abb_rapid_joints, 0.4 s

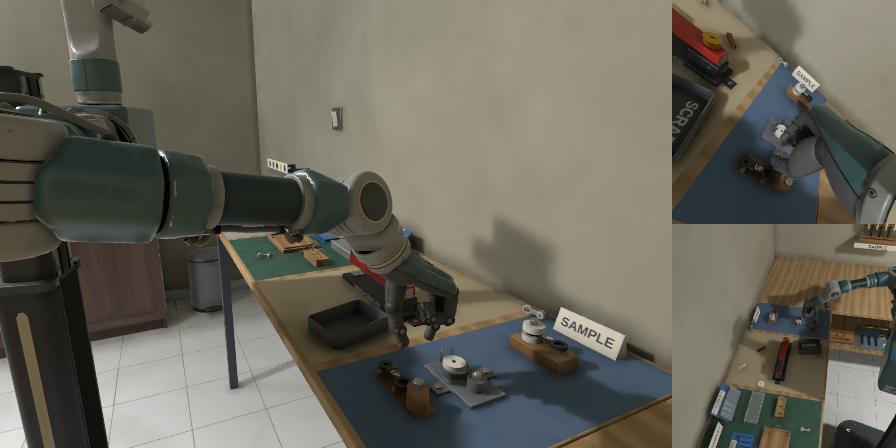R joints 101 81 -112 111 -107 45 -156, 514 -328 73, 1 0 -100, 98 22 1, 14, tips 15 27 125, 15 68 125, 6 43 74, -10 41 66, -21 39 60. Torso joints 641. Camera 311 -812 358, 18 95 -24, 98 -19 -1
MoveAbsJ [101.4,81.4,-111.6,111.1,-107.2,44.6,-155.9], vmax, fine, tool0;
g_MoveTo 13.7;
Set_thumb [15.0,27.0,124.5];
Set_index [15.0,68.0,125.2];
Set_middle [6.4,43.4,74.0];
Set_ring [-9.6,40.6,65.8];
Set_little [-21.4,39.0,59.5];
Set_torso [640.5];

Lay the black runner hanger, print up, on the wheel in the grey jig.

MoveAbsJ [97.7,84.9,-113.0,114.8,-112.3,41.4,-153.4], vmax, fine, tool0;
g_MoveTo 2.4;
Set_thumb [15.5,36.5,122.0];
Set_index [15.9,59.1,123.0];
Set_middle [6.3,43.3,71.2];
Set_ring [-9.6,40.5,63.1];
Set_little [-21.4,39.5,57.3];
